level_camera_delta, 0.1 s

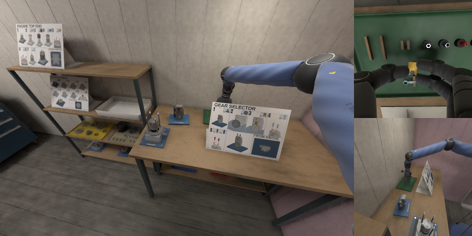R 358 594 788, -1 100 0, 96 1 -29, 11, tips 0 -18 159, 15 15 160, -15 15 160. Base. Camera 1452, 0 62 79, 100 0 0

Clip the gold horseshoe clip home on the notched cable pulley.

R497494500500500500489t500503498i500497498m500497498 B500500500
